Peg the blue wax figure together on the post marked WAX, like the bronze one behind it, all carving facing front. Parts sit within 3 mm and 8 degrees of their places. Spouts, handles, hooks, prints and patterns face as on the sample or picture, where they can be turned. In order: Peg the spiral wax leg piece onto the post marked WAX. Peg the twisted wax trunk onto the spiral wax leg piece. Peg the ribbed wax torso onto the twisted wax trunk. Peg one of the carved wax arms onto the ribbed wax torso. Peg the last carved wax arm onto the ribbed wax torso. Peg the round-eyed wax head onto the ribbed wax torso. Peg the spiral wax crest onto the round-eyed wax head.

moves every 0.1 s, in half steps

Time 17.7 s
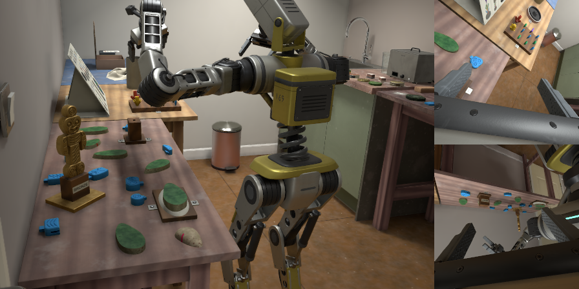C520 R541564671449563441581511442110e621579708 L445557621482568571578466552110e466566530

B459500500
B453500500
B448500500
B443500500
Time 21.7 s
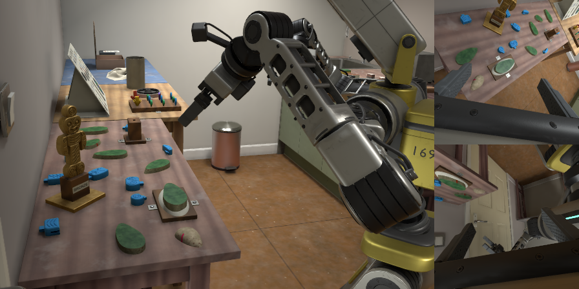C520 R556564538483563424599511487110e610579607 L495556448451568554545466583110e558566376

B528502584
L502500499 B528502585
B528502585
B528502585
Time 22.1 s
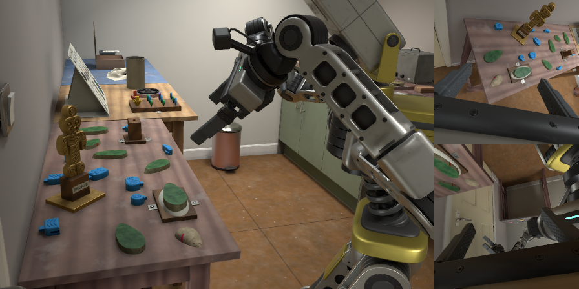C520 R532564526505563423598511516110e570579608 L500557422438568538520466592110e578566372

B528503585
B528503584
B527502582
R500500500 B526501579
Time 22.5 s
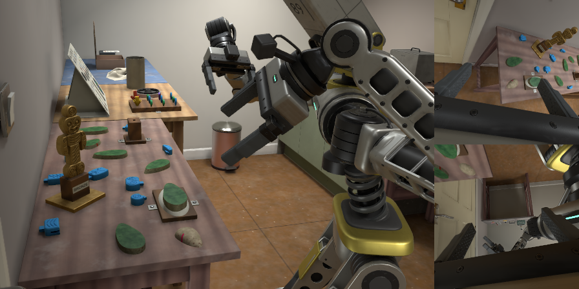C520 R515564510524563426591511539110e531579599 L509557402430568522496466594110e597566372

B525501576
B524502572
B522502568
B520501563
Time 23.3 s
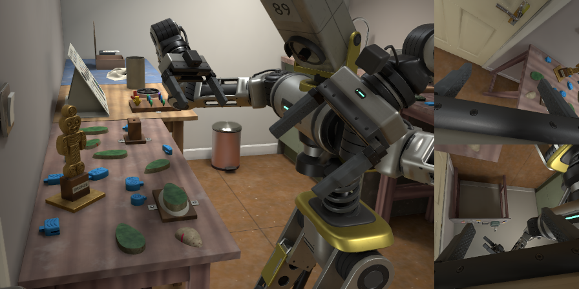C520 R498564481548563439572511569110e480579569 L530557378427568496464466587110e624566381

B511500532
R500500503 B508500525
L498500501 B505500518
B503500510
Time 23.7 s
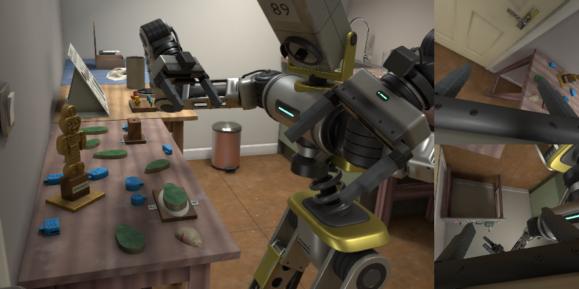C520 R496564475552563443567511574110e471579560 L535557374427568491458466584110e629566385

hold
R498500501
hold
L500500500
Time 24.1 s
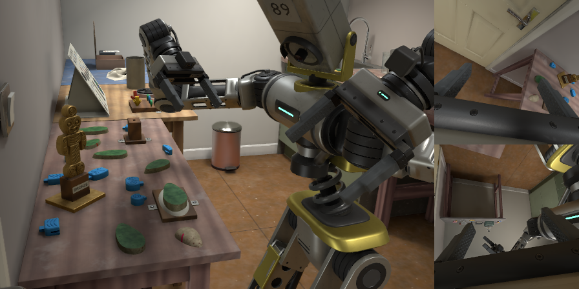C520 R496564475552563443567511574110e470579560 L535557374427568491458466584110e629566385

hold
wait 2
R498502501501498502500
R494504505506496505500
R478510514516492511500
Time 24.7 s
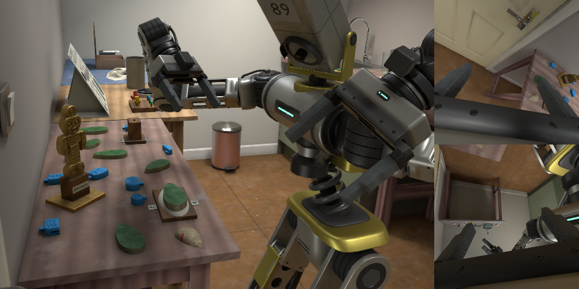C520 R495565476552566446565511575110e470578559 L535557374427568491458466584110e629566385

R461518525525486516500
R443530538529480518500e495462494
R435540547529478518491e500454513
R434546552526476518500e505450526 Le500502500
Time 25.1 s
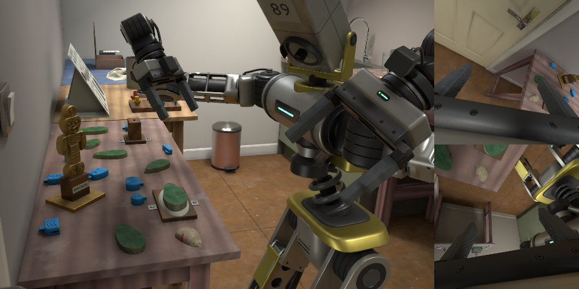C520 R484571483549580465554503584101e469571559 L535557374427568491457466584110e629566385

R438550554523476517494e507452525
R441554555519474516500e509464528
R444554555516472515494e507470520
R449556556514472515500e507476520
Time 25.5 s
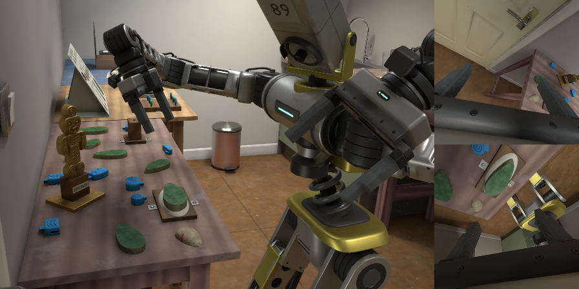C520 R470583496543589489535495594089e471562564 L535557374427568491458466584110e629566385

R453558553511472514494e508478521
R455562554508470514500e510476523
R457566553505468514496e512478526
R457572550502468513500e512484526
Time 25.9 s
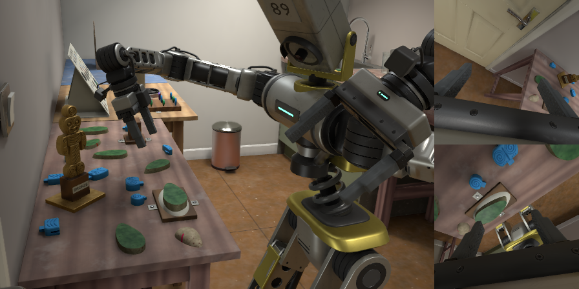C520 R461597507535594503514492599079e473558569 L535557374427568491458466584110e629566385

R457582545499466516500e509506526
R456592538496466515500e506524521
R457598533492466513500
R463586523491466514500
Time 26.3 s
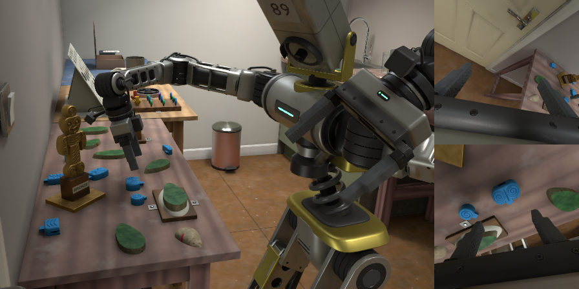C520 R452617515524597507490496599079e474562574 L535557374427568491458466584110e629566385

R471566515488470514500
R482540506490478510500
R491518502495488506500
hold
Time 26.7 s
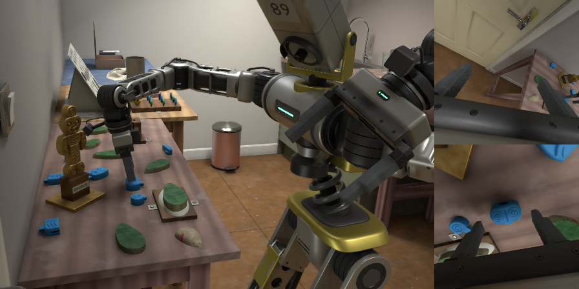C520 R448624517517598504476500597079e475566576 L535557374427568491458466584110e629566385

R500500500
hold
hold
R503514500
R504528499
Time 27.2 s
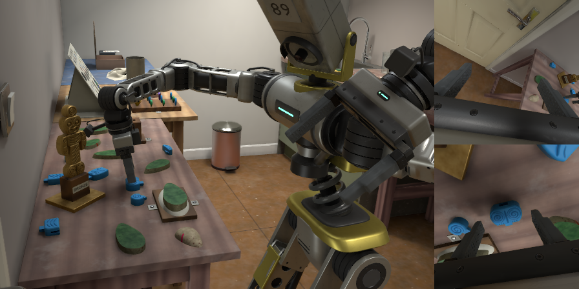C520 R449626517517598504477500597079e475566577 L535557374427568491458466584110e629566385

R504534499498498501500
R503530500
R501522502500500500500
R503516500
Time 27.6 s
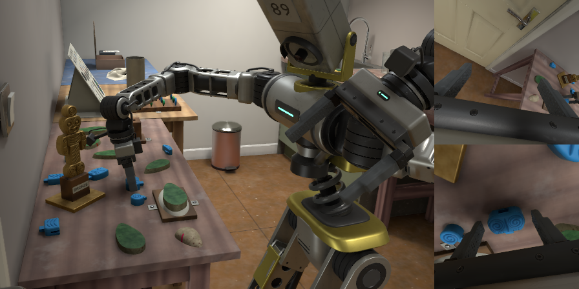C520 R449631517517599504476500597079e476569577 L535557374427568491458466584110e629566385

R502510499
hold
hold
R498498501500500500460
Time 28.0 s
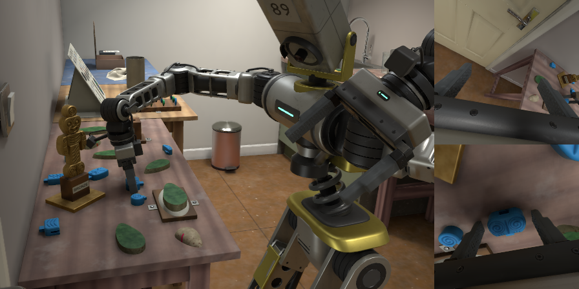C520 R449633517517598504476500597079e475570577 L535557374427568491458466584110e629566385

R498498501500500500460
R500500500500500500460
R500500500500500500490
R500500500500500500490
R500500500500500500490
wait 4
R500488500
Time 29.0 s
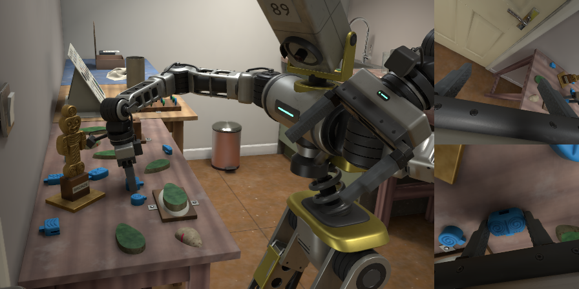C520 R449632517517598504476500597056e476569577 L535557374427568491458466584110e629566385

R498474501500500503500
R496468508496500515500
R496474518494500525500
R494484535494502532500
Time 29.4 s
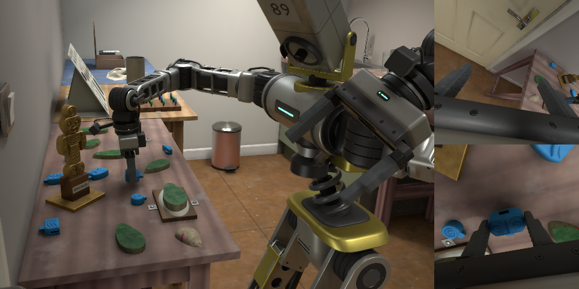C520 R449626519504600501476500597056e478567582 L535557374427568491458466584110e629566385

R491494544492502536500
R487496550492500536500
R483494550492500536500
R479488546493500538500
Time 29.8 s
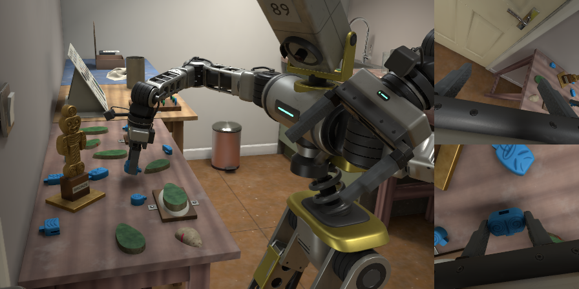C520 R445625530477597496477499597056e489567595 L535557374427568491458466584110e629566385

R478484544493500538500
R478480544492500536500
R480480543491500534500
R481478544493498533500
